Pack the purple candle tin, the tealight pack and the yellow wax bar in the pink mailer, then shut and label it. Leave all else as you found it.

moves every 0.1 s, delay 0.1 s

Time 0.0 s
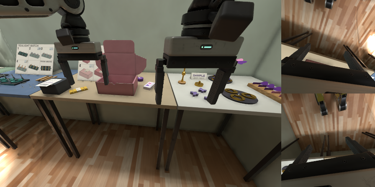C529 R528536302500600500400500500110e595493279 L458539335499600500400499500110e411495282 E500529

hold
R500499500 L500499500
R500495500e500495500 L500495500e500495500
R500490500e500490500 L500490500e500490500
R500486500e500485500 L500486500e500486500
R500483500e500482500 L500483500e500482500
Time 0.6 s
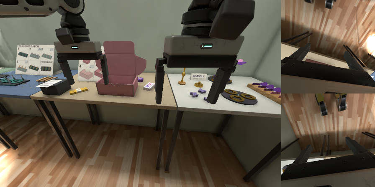C529 R528535302500600500400500500110e595493279 L458538335499600500400499500110e411495282 E500529

R500478500e500480500 L500479500e500479500
R500475500e499478500 L500475500e501478500
R500475500e499478500 L500474500e501478500
R500478500e500479500 L500478500e501479500
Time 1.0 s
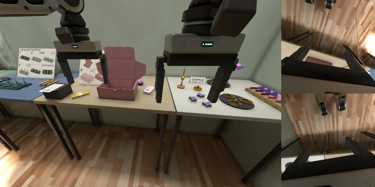C529 R528534302500600500400500500110e595493279 L458537335500600500400500499110e411495282 E500529

R500480500e500480500 L500480500e500480500
R500480500e500480500 L500480500e500480500
R500479500e500480500 L500479500e500480500
R500481500e500480500 L500481500e500480500
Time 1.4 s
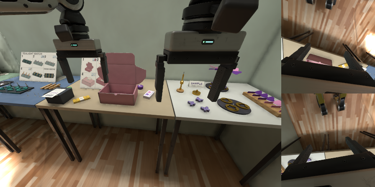C529 R528534302500600500400500500110e595492279 L458537335499600500400499500110e412494282 E500529

R500480500e500480500 L500481500e500480500
R500481500e500480500 L500481500e500480500
R500480500e500480500 L500479500e500480500
R500480500e500480500 L500480500e500480500
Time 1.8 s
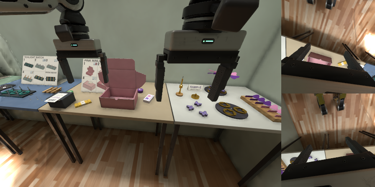C529 R528534302500600500400500500110e595492279 L458537335499600500400499500110e412494282 E500529

R500480500e500480500 L500480500e500480500
R500481500e500480500 L500481500e499480500
R500481500e500480500 L500481500e499480500
R500480500e500480500 L500481500e500480500
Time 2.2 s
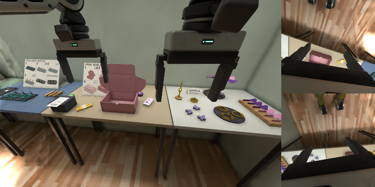C529 R528534302500600500400500500110e595493279 L458537335499600500400499500110e412495282 E500529

R500480500e500480500 L500480500e500480500
R500480500e500480500 L500479500e500480500
R500480500e500480500 L500480500e500480500
R500481500e500480500 L500481500e500480500
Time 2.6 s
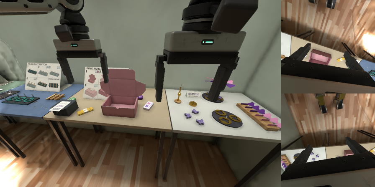C529 R528534302500600500400500500110e595492279 L458537335499600500400499500110e412494282 E500529

R500480500e500480500 L500480500e500480500
R500480500e500480500 L500480500e500480500
R500482500e501481500 L500482500e499481500
R500486500e501482501 L500486500e498482500
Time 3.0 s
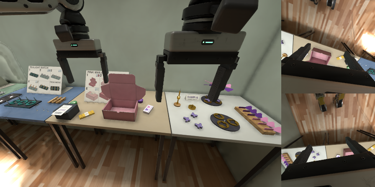C529 R528534302500600500400500500110e595493279 L458537335500600500400500499110e412495282 E500529

R500490500e501486501 L500491500e498486500
R500495500 L500495500
hold
hold
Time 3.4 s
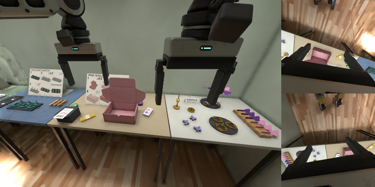C529 R528536302500600500400500500110e595493279 L458539335499600500400499500110e411496282 E500529

hold
R500499500
hold
R498500499499502502500
R495502497496506506500
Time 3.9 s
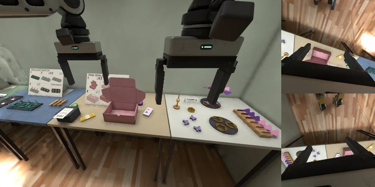C529 R528536302500600500400500500110e595493279 L458539335499600500400499500110e411495282 E500529

R491504494491511512500
R487506492485518520500
R486507492480523524500
R489506493476525524500e529528494
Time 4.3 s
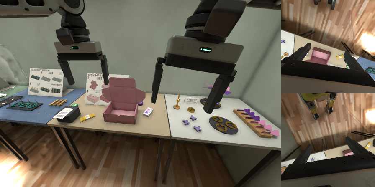C529 R523538299475596486405479524110e603502279 L458539335500600500400500500110e411495282 E500529

R494504496473525523500e529529491
R499502500471524522500e528532490
R503500504469523520500
R506498508468523517500
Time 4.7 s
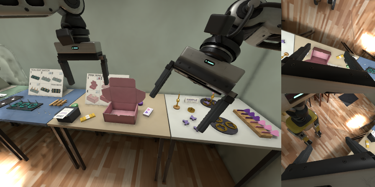C529 R521540298440574468428469563110e613512276 L458539335500600500400500500110e411495282 E500529

R508496512466522515500
R509494515465521514500
R510493518464520513500e512519487
R512492521464520513500e510516487
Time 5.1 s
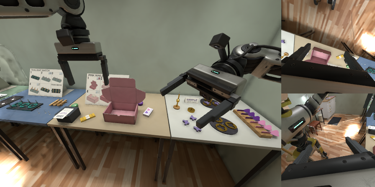C529 R524538303414537465461497592110e621525270 L458539335500600500400500500110e411496282 E500529

R512491524464520512500e510512485
R513491526463519511500 L500500500
R514491527462518511500
R515491529462518511500
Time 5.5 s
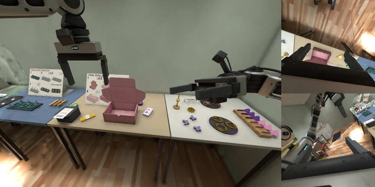C529 R530534313402504482486546588110e625530264 L458539335500600500400500500110e411495282 E500529

R515491531463519511500
R516492532463519511500
R517494531463519512500
R517496531463519513500
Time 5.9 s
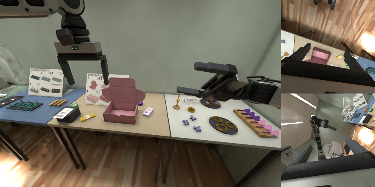C529 R537530327402485515494586551110e628534258 L458539335500600500400499500110e411495282 E500529

R518497530464520514500
R519498528465520515500
R520501526465521515500
R521503524465522516500
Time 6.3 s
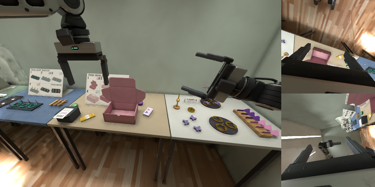C529 R546529342419485556478597494110e630535250 L458539335499600500400499500110e411495282 E500529

R518504518471519514500
R513506510479514510500
R511505507485511508500
R510504506487510507500e501507501
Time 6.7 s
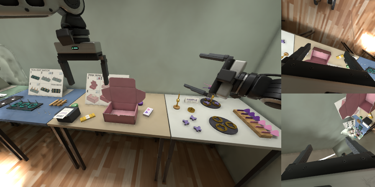C529 R553531348438499578455582466110e631537248 L458539335499600500400499500110e411495282 E500529

R510504505487510507500
R513508504482515510500
R519512503475521515500
R522518499471525517500
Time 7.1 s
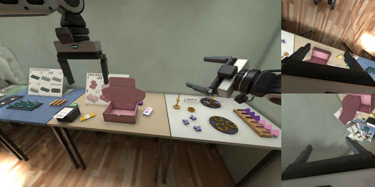C529 R557533350451510587440568459110e631537249 L458538335499600500400499500110e411495282 E500529

R524521494470527518500
R524526487470527518500
R525530480471528517500
R523531477474526515500
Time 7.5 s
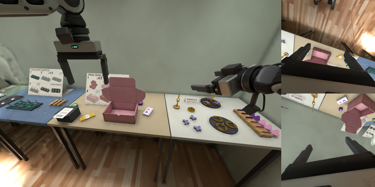C529 R567542347480541589410529467110e630536251 L458538335499600500400499500110e411495282 E500529

R520530477477523513500
R515523481483517509500
R509515487489511505500
R505508493494506503500
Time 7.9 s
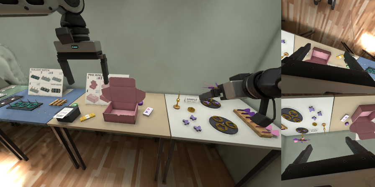C529 R577555337499568573400502497110e630536251 L458538335499600500400499500110e411495282 E500529

hold
hold
hold
E496502
E476509
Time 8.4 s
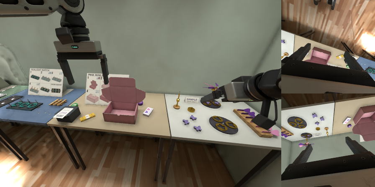C529 R577556336500571571400500500110e630536252 L458538335499600500400499499110e411495281 E500529

E445520
E414531
E397537
E399537
